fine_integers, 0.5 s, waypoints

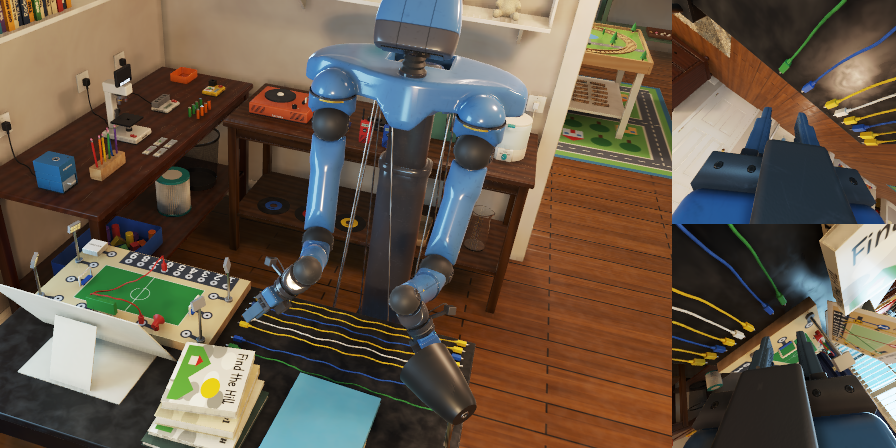R 560 -262 116, 12 -62 -77, 90 -25 35, 35. L 575 274 117, 8 61 -79, -88 -33 -35, 35. Base. Camera 1805 249 1306, -81 -20 -55, -28 96 8
55958,-26228,11639,20608,13943,-3448,3505,57531,27372,11683,-21372,13204,3560,3501,0,0,0

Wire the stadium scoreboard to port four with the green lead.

58925,-29851,9358,16540,16198,-7611,3505,61055,28852,9188,-17385,15589,8151,3501,11,18,2
